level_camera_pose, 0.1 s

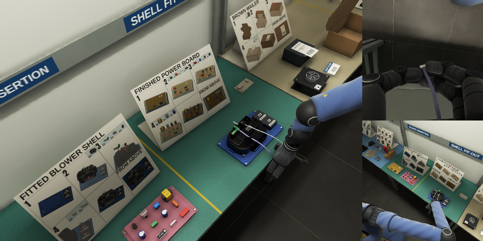R 331 1101 587, -16 99 -5, -63 -14 -77, 0, tips 0 -14 158, 15 14 161, -15 4 159. Base. Camera 1804, -6 78 63, 100 7 0
R583775397484599495437486423000t500500500i500500500m500500500 B500500500

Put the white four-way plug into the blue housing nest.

R584772396484599495437486423000t500503498i500495498
